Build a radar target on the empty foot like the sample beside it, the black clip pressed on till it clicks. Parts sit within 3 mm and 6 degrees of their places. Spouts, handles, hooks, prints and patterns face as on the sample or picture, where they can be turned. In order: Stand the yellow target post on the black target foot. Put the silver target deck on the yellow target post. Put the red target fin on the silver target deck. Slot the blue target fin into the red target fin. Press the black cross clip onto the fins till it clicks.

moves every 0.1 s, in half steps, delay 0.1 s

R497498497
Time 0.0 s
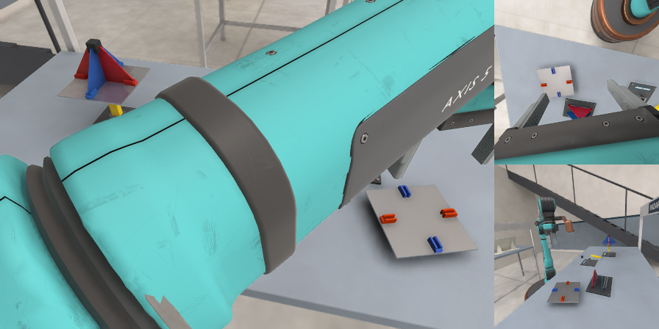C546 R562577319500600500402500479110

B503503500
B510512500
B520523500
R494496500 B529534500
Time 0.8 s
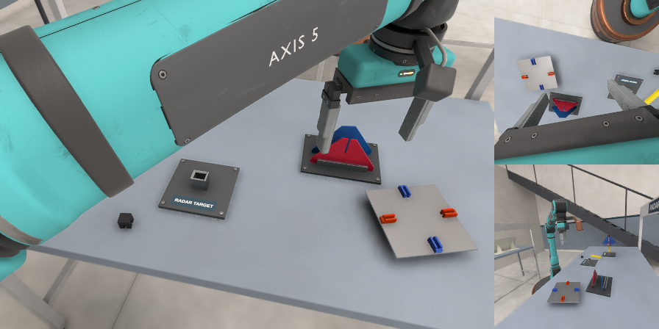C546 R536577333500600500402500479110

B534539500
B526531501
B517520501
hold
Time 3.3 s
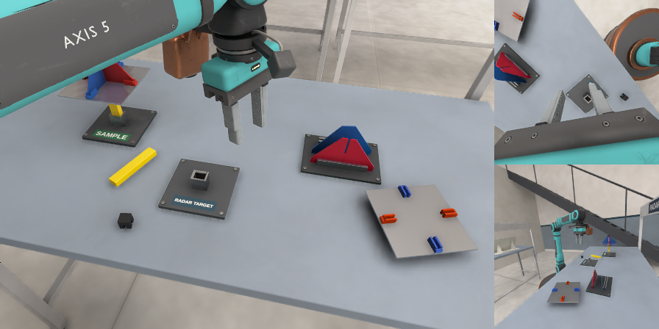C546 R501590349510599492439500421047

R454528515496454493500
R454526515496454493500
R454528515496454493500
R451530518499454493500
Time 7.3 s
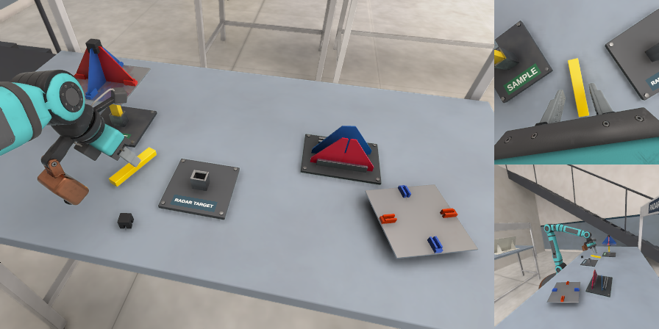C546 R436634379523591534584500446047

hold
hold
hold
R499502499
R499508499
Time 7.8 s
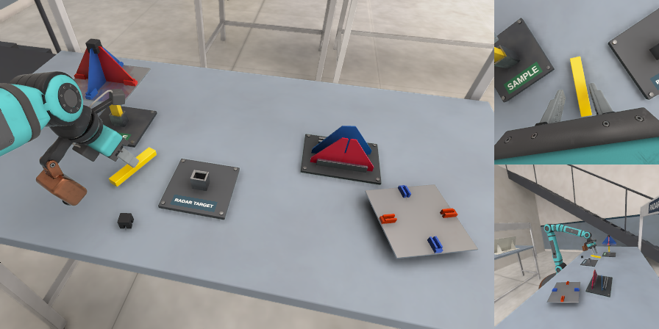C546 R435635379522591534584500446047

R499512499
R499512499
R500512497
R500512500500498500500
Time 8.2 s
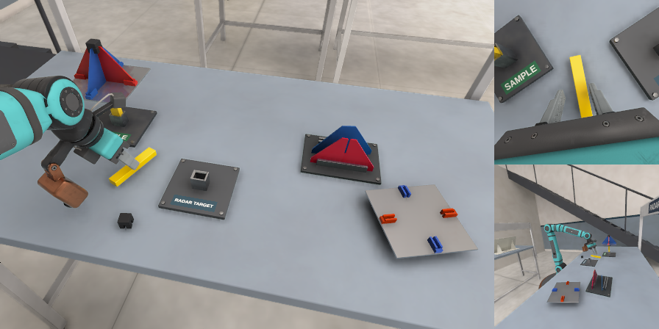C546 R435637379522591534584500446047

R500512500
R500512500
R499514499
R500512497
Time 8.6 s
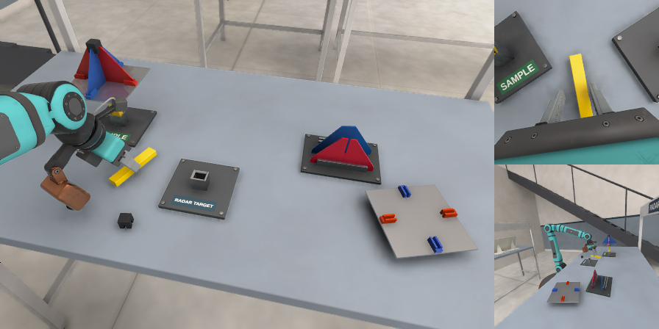C546 R435640379522591534584500446047

hold
hold
hold
R499498499500500500460
R499498499500500500460
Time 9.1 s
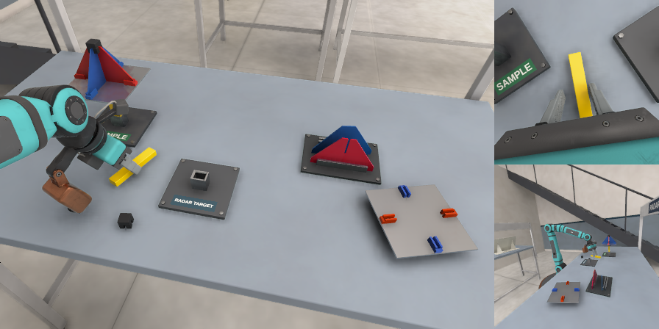C546 R435641379522591534584500446047

R499498499500500500460
R500498497500500500477
hold
hold
hold
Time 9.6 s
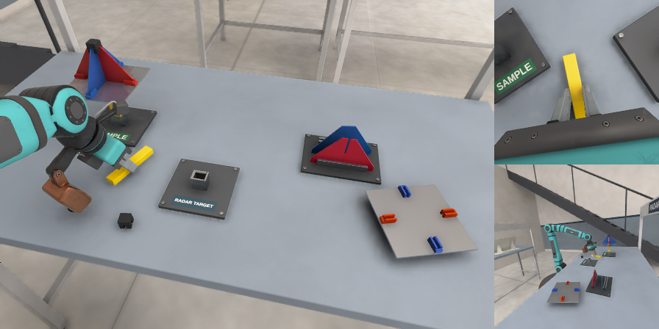C546 R435641379522591534584500446022

hold
R500490500
R499482499499502501500
R500476497497510503500
R500478494493518507500
R503478492490526509500
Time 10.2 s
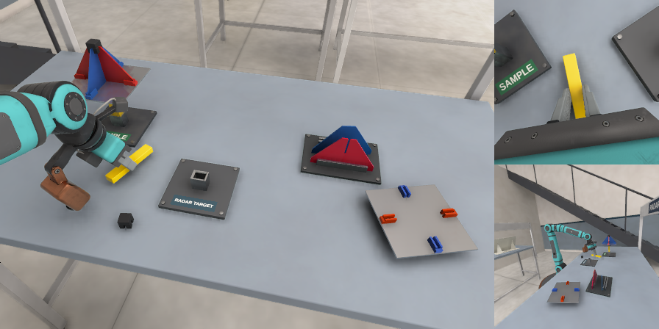C546 R435639379522592532583500444022

R506476492487534512500
R508472488485538513500
R510472488484540515500
R513472485484542518500
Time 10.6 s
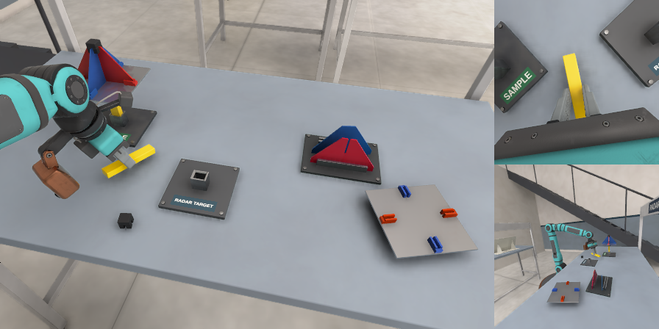C546 R436635378520596521570501429022

R513472485485542519500
R515472484488542519500
R515474484488540519500
R516474485489542521500
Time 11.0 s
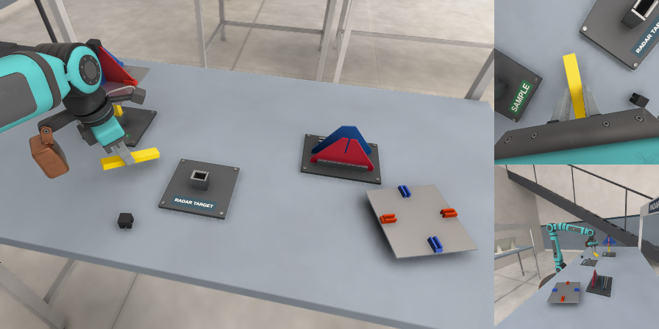C546 R438631375513599508551501414022

R516474485489542521500
R516474485492542521500
R518474487493540522500
R516474488496540522500
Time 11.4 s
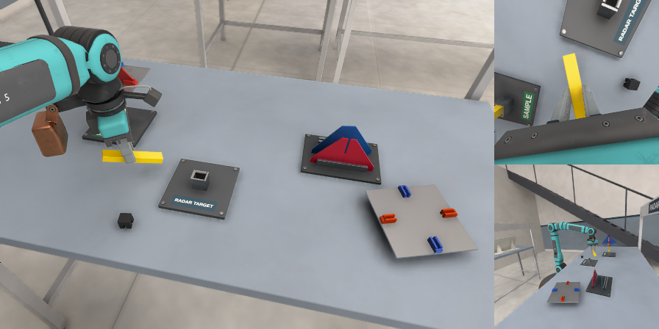C546 R441627373502600501528500404022

R516474488496542522500
R516474488496542522500
R517476489499542523500
R517478489500540524500
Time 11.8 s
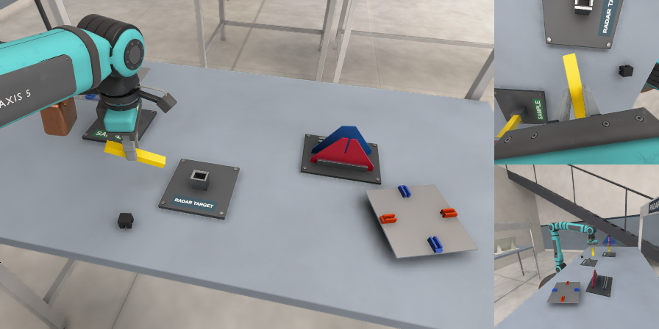C546 R444623372488599500503500400022

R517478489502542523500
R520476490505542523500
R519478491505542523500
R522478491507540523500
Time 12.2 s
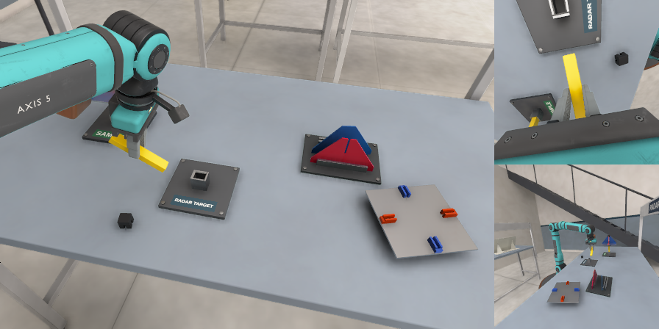C546 R448619370475597506479500402022

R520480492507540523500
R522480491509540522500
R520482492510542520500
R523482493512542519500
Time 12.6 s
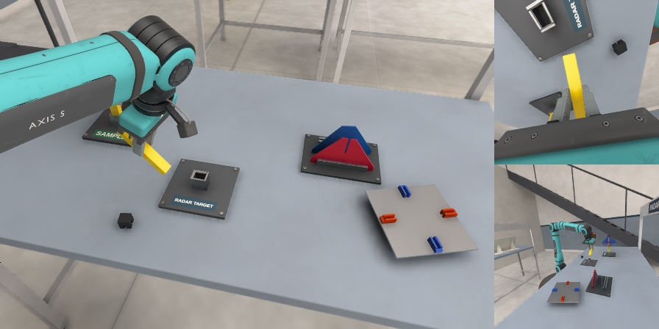C546 R451616369464592517456500410023

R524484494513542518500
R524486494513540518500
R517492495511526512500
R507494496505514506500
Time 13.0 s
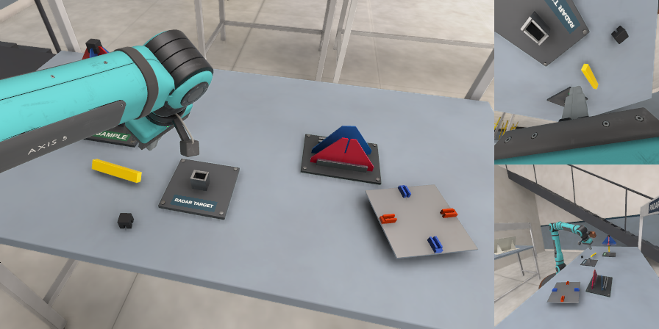C546 R456614368461586533436500423000

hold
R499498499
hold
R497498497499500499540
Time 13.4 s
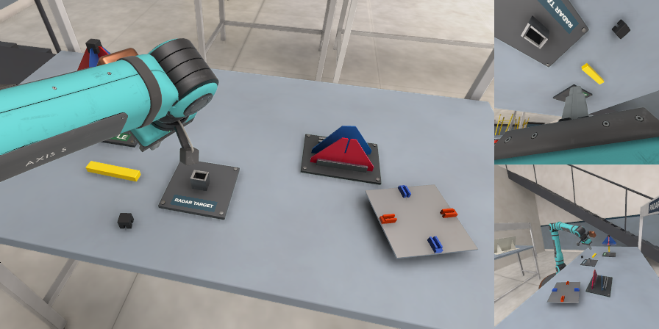C546 R456614368461585535433500426000

R493500498497498497540
R486504499493494493540
R476510500489490485521
R463518501484486479500
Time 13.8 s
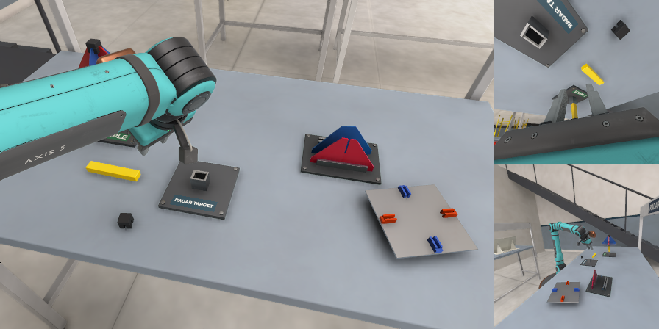C546 R455615368462587533434500425047

R455522501480482472500
R452524498477480469500
R455522498477478466500
R459522497477478466500
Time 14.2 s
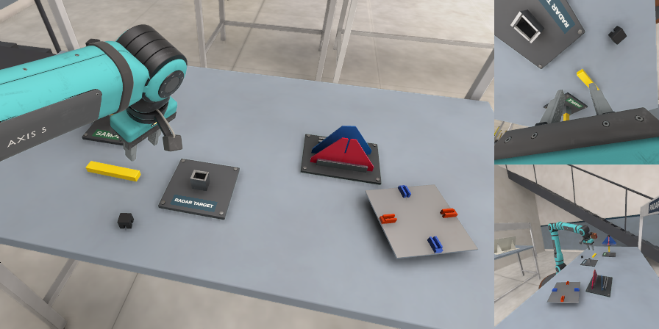C546 R448619369474595518442500418047

R460522498479478465500
R462522500480480464500
R460524504482480465500
R460526507483480464500
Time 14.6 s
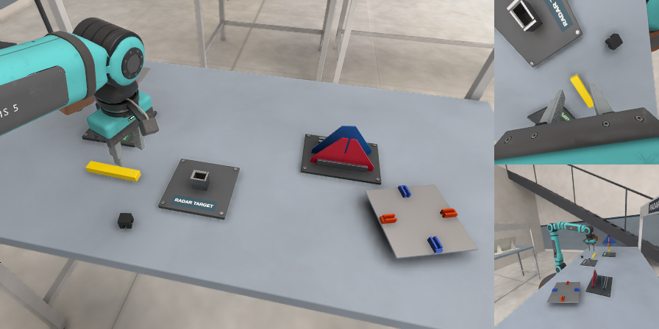C546 R441623369493600504453500412047

R458530511483480464500
R456532514485480463500
R453534516486480461500
R452536519488482463500
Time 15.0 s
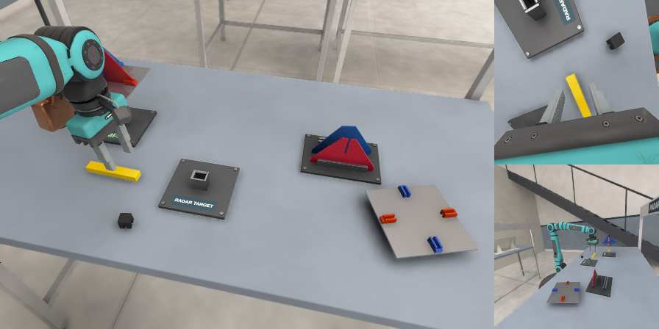C546 R434628371515599494464500407047

R458536519489482464500
R467530517491486470500
R480520510494488478500
R488510505496492487500
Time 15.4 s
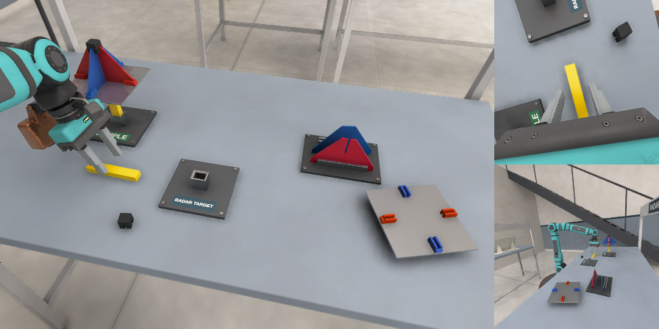C546 R428635375536593490474500404047

hold
hold
hold
hold
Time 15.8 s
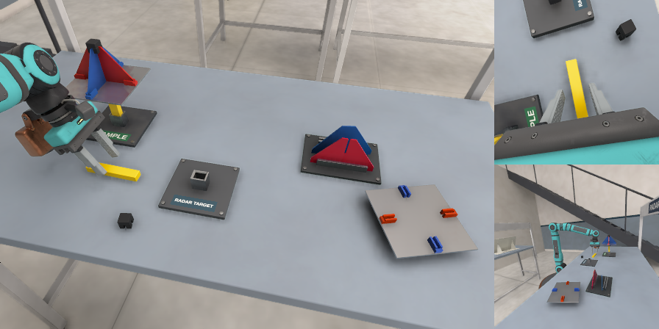C546 R427636375539591490476500403047

R501502499
R501506499
R501510499
R500512497
R500512497500502500500
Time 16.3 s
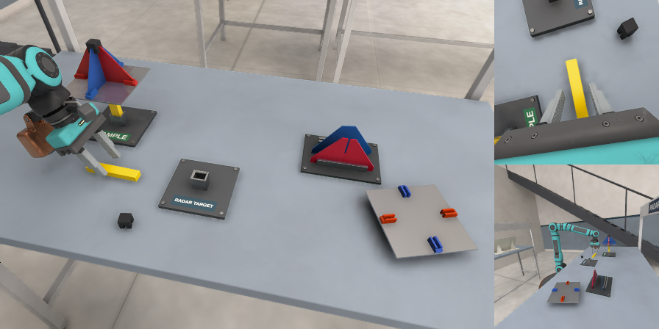C546 R427637375539591490476500403047

R500514497
R501514499
R501512499
R501512499
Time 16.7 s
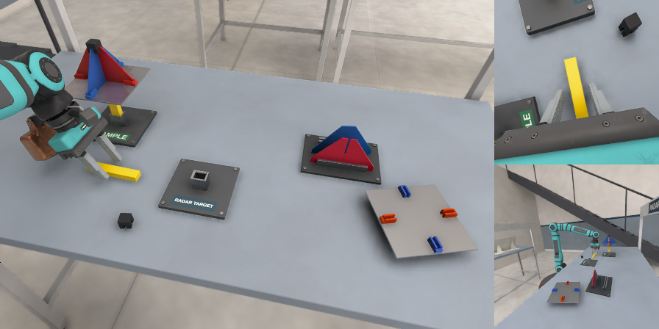C546 R427640375539591490475500403047

hold
hold
hold
R500498497501500499460
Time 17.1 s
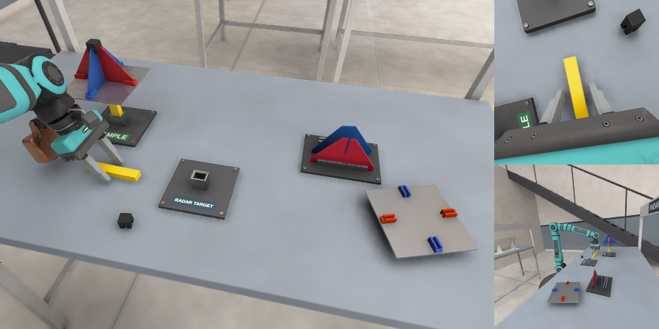C546 R427641375539591490475500403047

R500498497501500499460
R500498497500500500460
R499498499500500500478
hold
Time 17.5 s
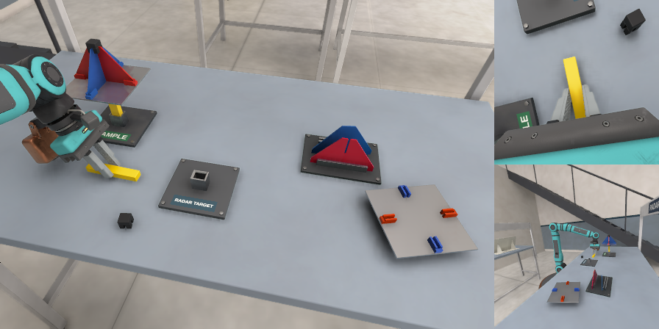C546 R427641375540591490475500403022

hold
hold
R500488497
R502478496501502501500
R503468489503506506500
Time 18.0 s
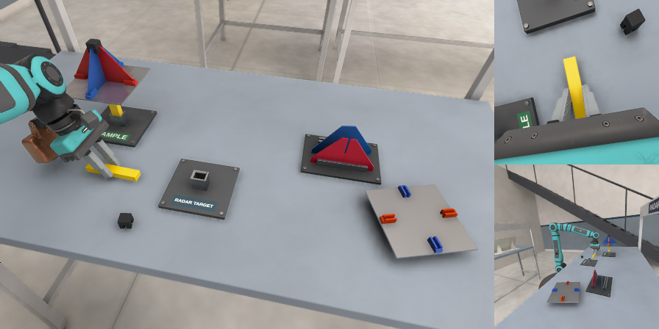C546 R427640375540591490475500403022

R505464482502512511500
R508460471506520519500
R513458467507526523500
R516454464512532527500
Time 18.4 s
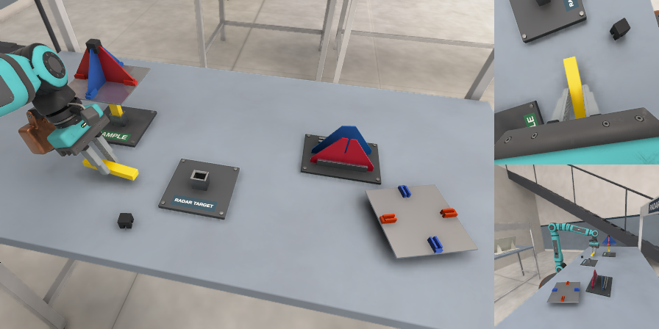C546 R429634371530595489466500406022

R517454465513532529500
R517456468514534530500
R520458471517534530500
R521458475519534529500
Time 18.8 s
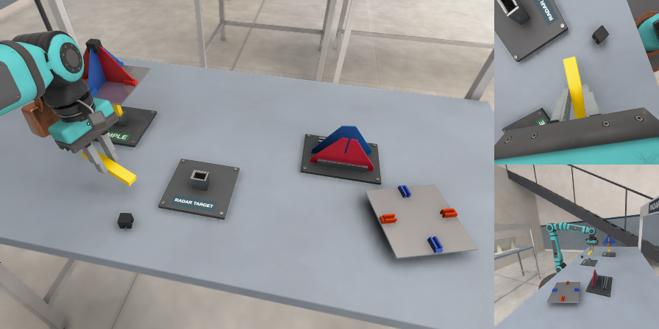C546 R432627366511599493448500415022

R522460477520532528500
R525460480521532526500
R525462483524532527500
R528464486526534525500
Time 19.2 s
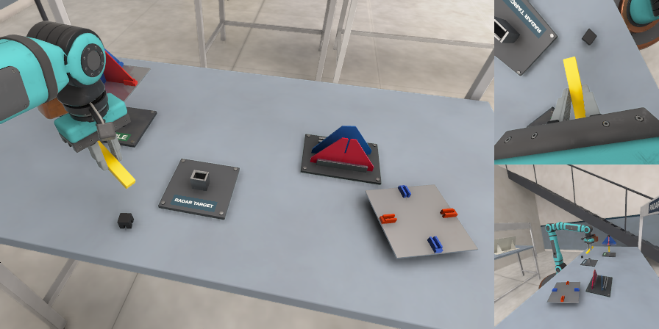C546 R436621363494600505432500426022

R529464487527532524500
R532466490527532521500
R534466493527532521500
R537468496529534520500
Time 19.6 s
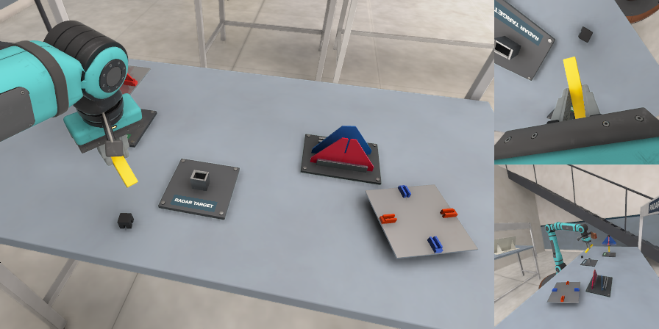C546 R441615361483596524419500441022

R540470496530534518500
R543474499532534517500
R545474499532532514500
R548478502533532513500
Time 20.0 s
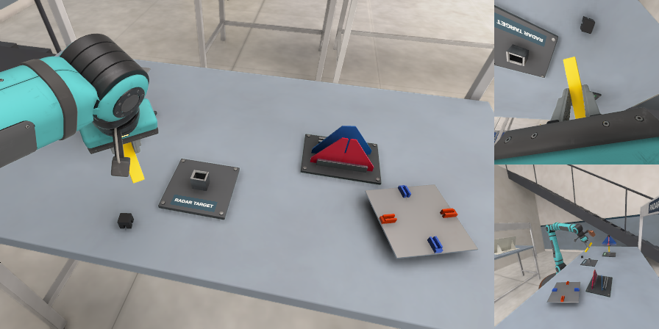C546 R448611361480588544409500458022

R551480502532532511500
R554484502534534510500
R558486504534534507500
R561490504535534506500
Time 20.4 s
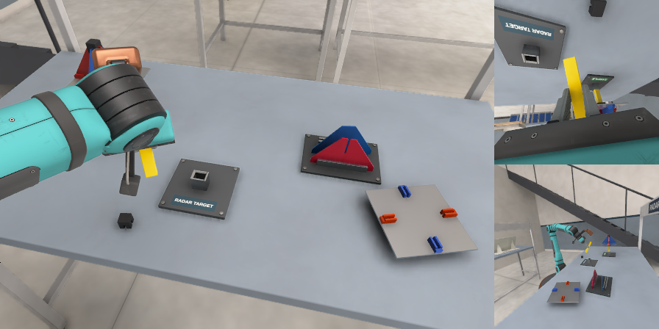C546 R457608362485576563403500476022

R565496506534534504500
R565502506534534504500
R566508507534536502500
R562516506534536499500
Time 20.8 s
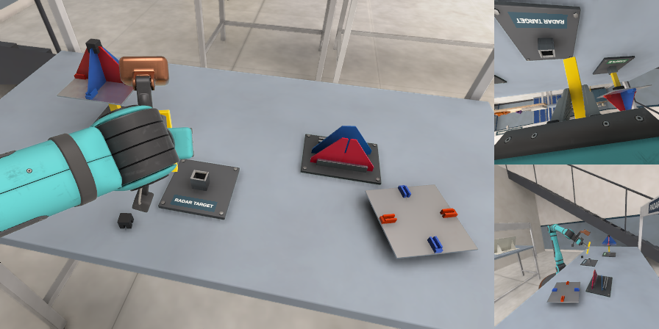C546 R468608364497561579400500496022

R558520504533536497500
R545524502530532497500
R533526500526526495500
R520522498519520497500
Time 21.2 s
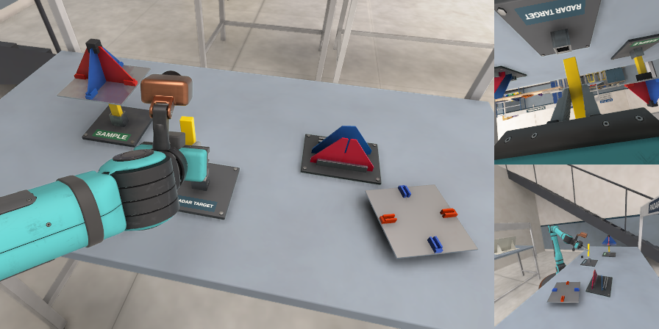C546 R477612365514546588401500515022

R510516499511512498500
hold
R500502497501502499500
R500498497501502499500
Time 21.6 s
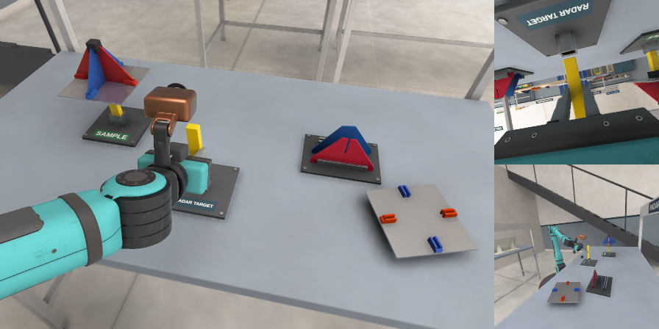C546 R478614365519542589402500521022

hold
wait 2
R499498499
R497500500501498501500
R499504501
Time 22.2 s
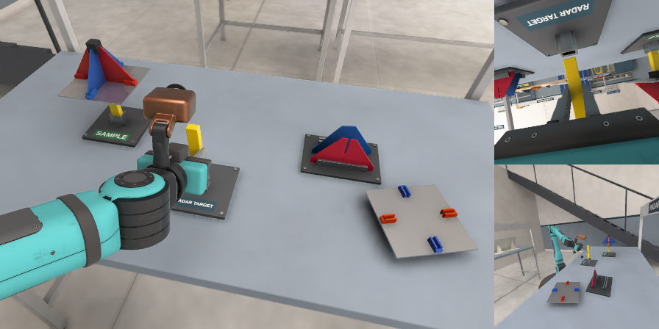C546 R478615365520541589402501521022

R500508500
R500510500
R500512497
R500512497
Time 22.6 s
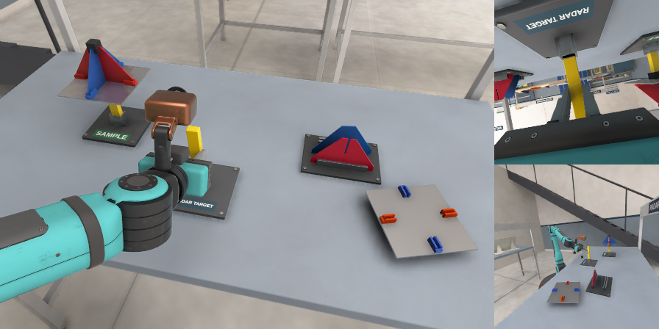C546 R478616365519541589402500521022

R500512497
R499512499
R499514499
R499514499
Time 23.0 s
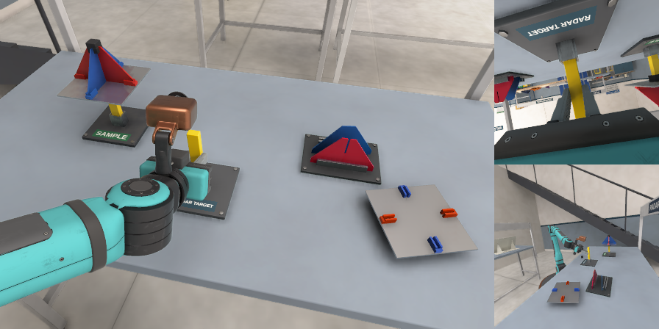C546 R478619365519541589402500521022

R500512497
R500512497
R500512497
R499512499
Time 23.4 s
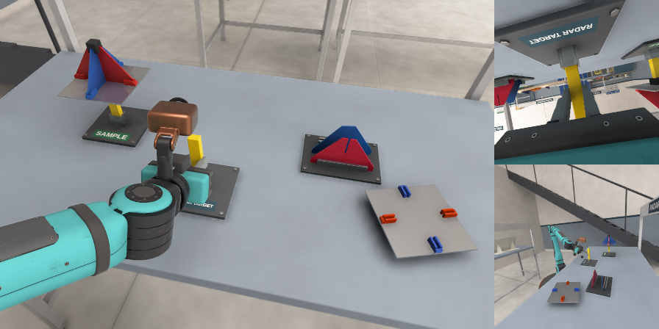C546 R478622365519541589402500521022

R499510499
R499512499
R499512499
R499512499
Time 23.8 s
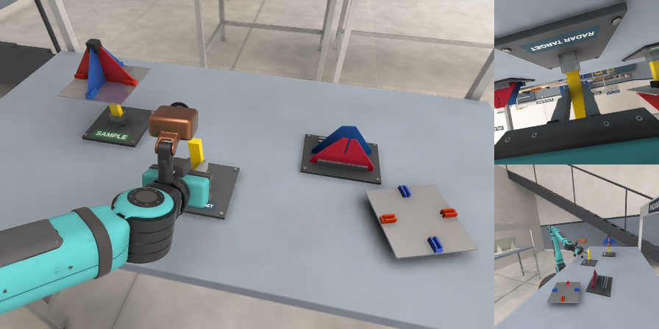C546 R478624365519541589402500521022

R499508499
hold
hold
R500498497500500500500
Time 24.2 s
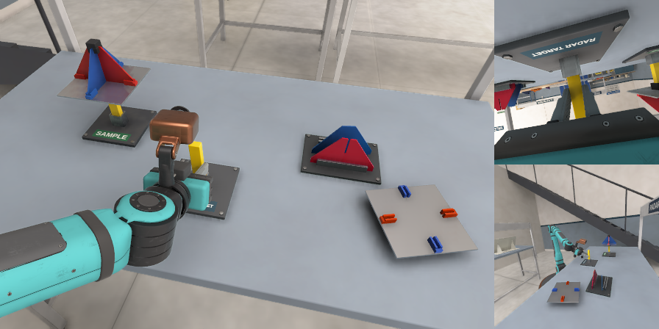C546 R478625365519541589402500521022

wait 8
R500498497500500500515
hold
hold
hold
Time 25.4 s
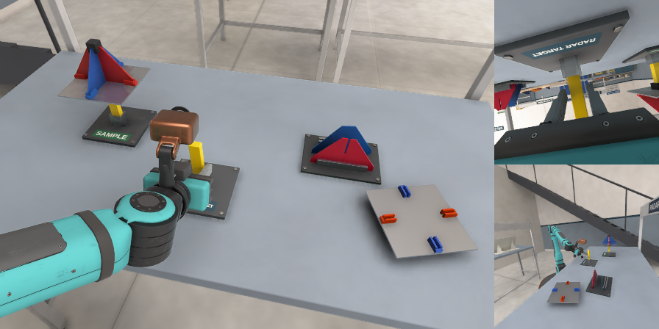C546 R478625365519541589402500521037

R497496494
R496492484
R494488473499500501510
R495484464496504501500
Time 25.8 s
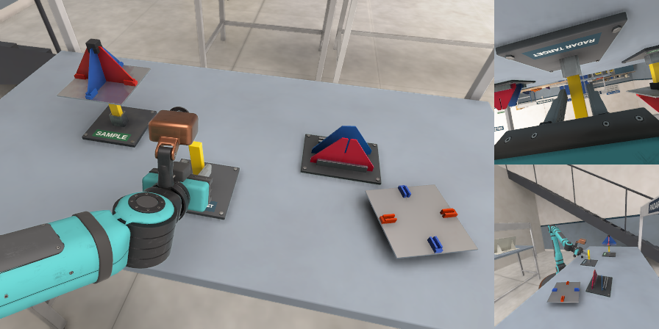C546 R478625363519541589402500521047

R500484459491510502500
R513486455484518504500
R533486451477524507500
R556488446471530510500
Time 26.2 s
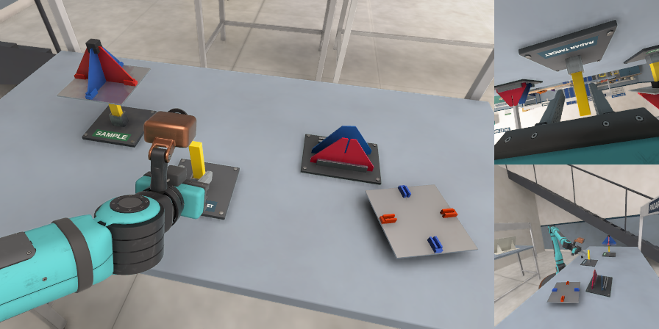C546 R479622356525548584404500529047

R579488444470532511500
R594488446470534511500
R605490452470534514500
R614492461471536516500
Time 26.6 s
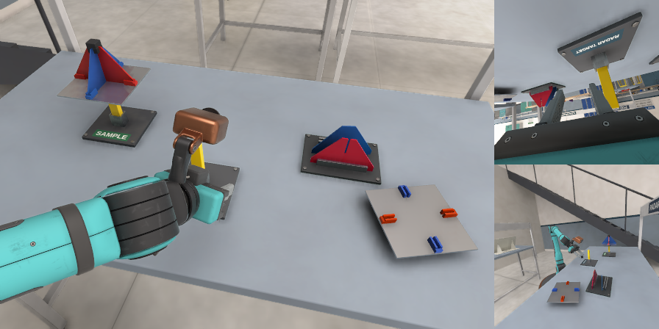C546 R493621347535564569411499546047

R616494470471536519500
R618498478471536519500
R620500486472534520500
R622502494475534520500
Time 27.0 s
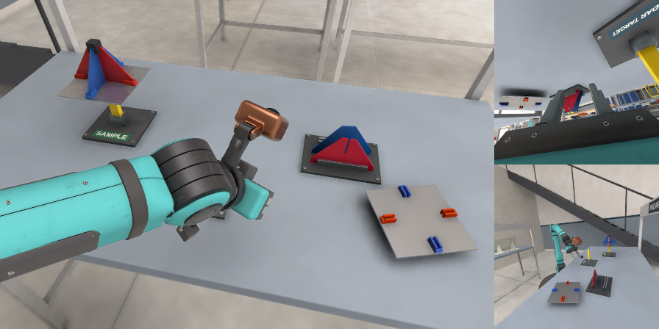C546 R513620343539578549423499563047

R622502500476534522500
R621504505476536522500
R620506510478536523500
R620508515481536523500
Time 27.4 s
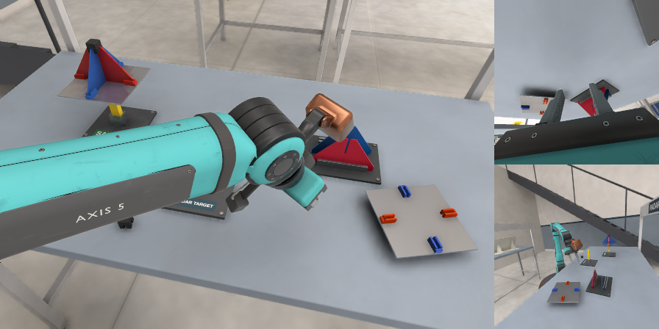C546 R534621344536588530437499578047

R620510518482536525500
R618512522483536526500
R618514525485536525500
R618516528486534526500
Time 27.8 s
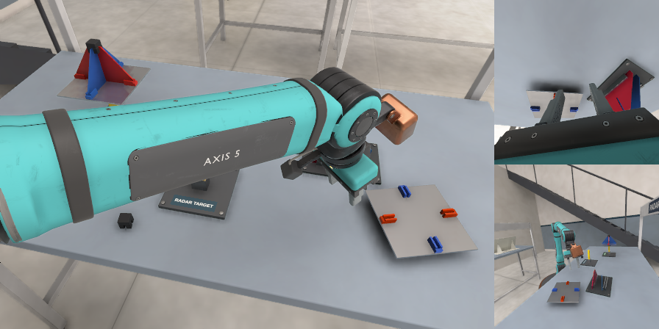C546 R554623348526596514455499589047

R618518531487534528500
R616522532490534528500
R610524532492534527500
R598524530493532525500
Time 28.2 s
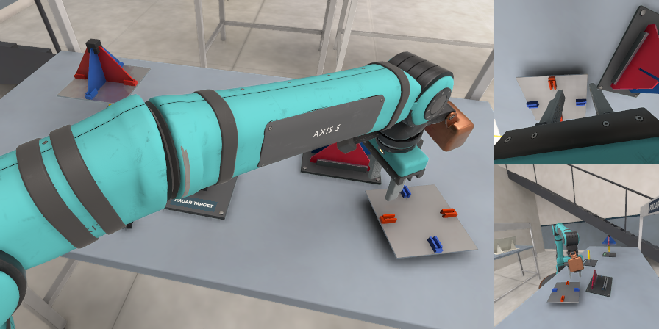C546 R574627353512599504474499597047

R577520522495528521500
R549516515496520517500
R524508505498512510500
R507502502
